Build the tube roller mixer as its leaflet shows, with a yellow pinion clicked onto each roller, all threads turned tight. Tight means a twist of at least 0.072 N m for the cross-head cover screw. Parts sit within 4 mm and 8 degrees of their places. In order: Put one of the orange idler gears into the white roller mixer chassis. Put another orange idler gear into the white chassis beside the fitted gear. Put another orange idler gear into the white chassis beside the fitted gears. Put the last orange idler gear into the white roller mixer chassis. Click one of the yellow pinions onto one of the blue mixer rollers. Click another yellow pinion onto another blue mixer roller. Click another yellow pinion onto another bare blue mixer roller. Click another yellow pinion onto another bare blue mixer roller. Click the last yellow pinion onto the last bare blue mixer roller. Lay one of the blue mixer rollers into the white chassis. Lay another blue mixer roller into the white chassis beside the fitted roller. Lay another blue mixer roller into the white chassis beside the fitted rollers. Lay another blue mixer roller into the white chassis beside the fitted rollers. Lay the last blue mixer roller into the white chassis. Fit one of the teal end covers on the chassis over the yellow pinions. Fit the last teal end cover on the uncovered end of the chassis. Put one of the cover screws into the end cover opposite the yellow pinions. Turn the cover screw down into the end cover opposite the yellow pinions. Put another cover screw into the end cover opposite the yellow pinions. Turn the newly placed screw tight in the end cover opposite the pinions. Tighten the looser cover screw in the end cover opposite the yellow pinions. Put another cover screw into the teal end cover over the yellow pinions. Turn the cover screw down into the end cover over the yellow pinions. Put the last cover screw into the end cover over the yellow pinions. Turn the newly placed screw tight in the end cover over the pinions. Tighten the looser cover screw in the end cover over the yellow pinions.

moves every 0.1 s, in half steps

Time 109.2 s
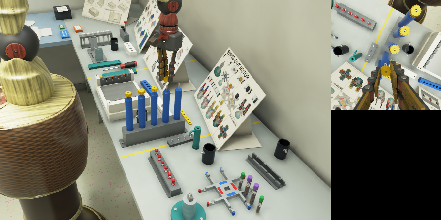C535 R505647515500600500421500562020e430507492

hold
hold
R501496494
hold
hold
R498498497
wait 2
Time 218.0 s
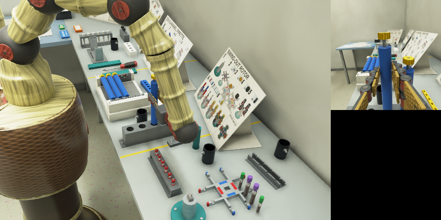C535 R494663506464515592593500537026e475558454

R498446501
R501464502
R498482501
hold
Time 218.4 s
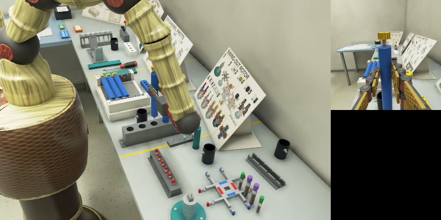C535 R495655506463514592593500537026e472552455

R496496501
hold
hold
R497480502
R496460505497500500500
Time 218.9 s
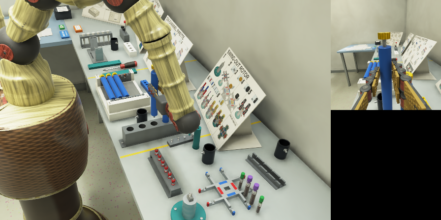C535 R495653506463514592593500537026e472552455

R495434526489496499500
R490424553477490500500
R484438588462482499500
R480466611450478501500
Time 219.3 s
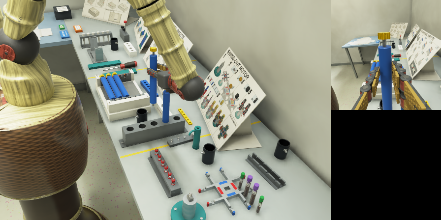C535 R493641518456531584590508544026e464536465

R474492623443478501500
R469506624442478499500
R462516618442478499500
R456522614442478499500
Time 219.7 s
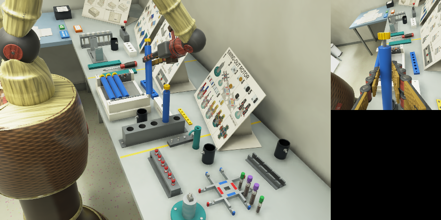C535 R487644543444560557582529550026e456525488

R450532609442478499500
R446540607444478500500
R441550601444478500500
R439554595444480500500
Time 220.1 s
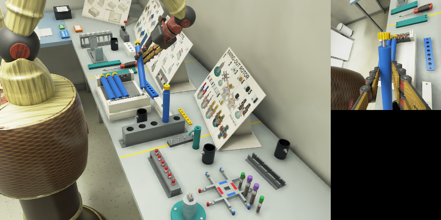C535 R476653565438576519574549547026e452526511

R437558589444480500500
R435562583444478500500
R436566574447480500500
R440570566450482501500
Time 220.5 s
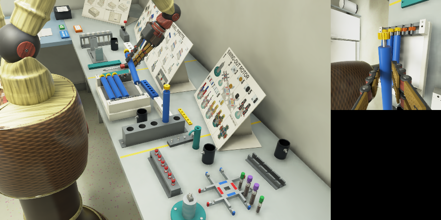C535 R464666582437575480567565535026e451540538

R451572551460486500500
R461574535470488500500
R476570518483494501500
R488562507492496499500
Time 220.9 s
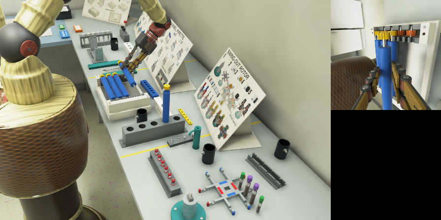C535 R457681589439569461564572526026e449560555

R496542501
R498526497
R499510498
R498502497
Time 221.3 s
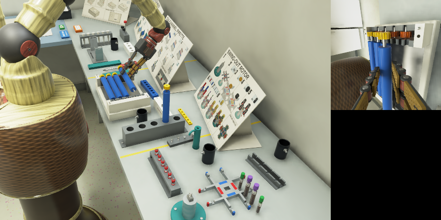C535 R456687589440569460565571527026e450565557

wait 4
R499496496
R501496494
hold
R501494494
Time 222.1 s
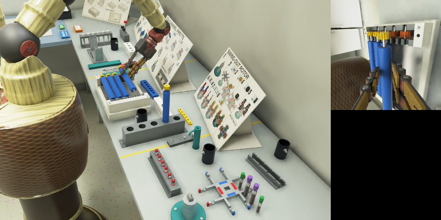C535 R457687589440569460565571527026e450565557

hold
R498496497
R498498497498500501500
R498508497
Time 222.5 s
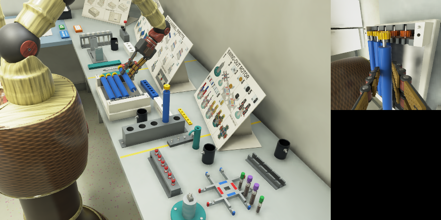C535 R457687589440569460565572527026e450565557

R500520497
R499530498
R499528498
R498524497
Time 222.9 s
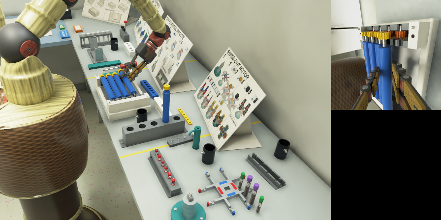C535 R457692589439569460564572526026e451570558

R499516496502500499510
R499508496502500499507
hold
hold
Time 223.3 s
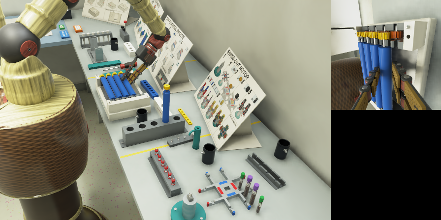C535 R457695589440569460564572527030e452571558

hold
hold
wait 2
R508484504
R519468511
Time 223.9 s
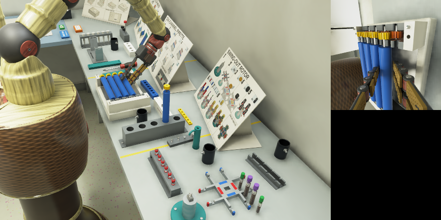C535 R457695589440569460564572527033e452571558

R524438515
R520416507500502500507
R522396483507504500500
R528392454517506499500
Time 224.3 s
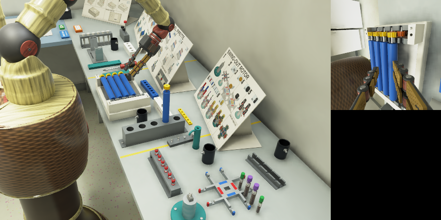C535 R462680591439570462565571527033e452562555

R539406420528510501500
R551428398534514502500
R558446388538516501500
R560450388538516501500
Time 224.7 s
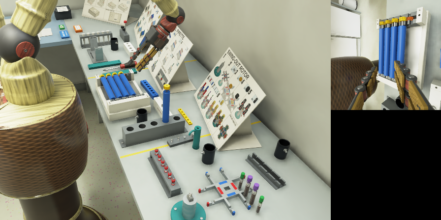C535 R471665573437576484568564536040e454541534

R558452388540514500500
R558452388539514498500
R556452386539514498500
R558452385538516501500
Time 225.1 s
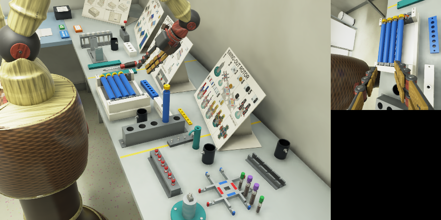C535 R483656550438577513573551545040e457529510

R559454387538514501500
R559454387538514501500
R559452389538514501500
R558452388540516500500
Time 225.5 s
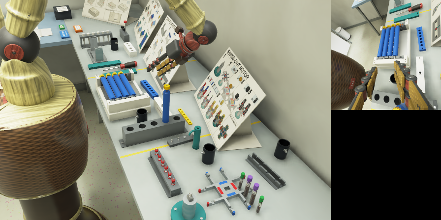C535 R495647528440570540578538549040e460526489

R558454388540516500500
R556462389543516500500
R553498399548518501500
R546542415553520500500
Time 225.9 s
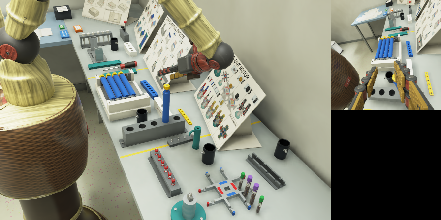C535 R507640506448554566584522549040e466532469

R528588448551520501500
R513614480546518500500
R498620504538516501500
R494608509533514500500
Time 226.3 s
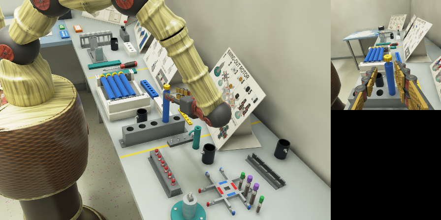C535 R512661498457529586590507543040e478557455

R493588508526510501500
R494570505520508500500
R498546504512506499500
R495528504507504500500
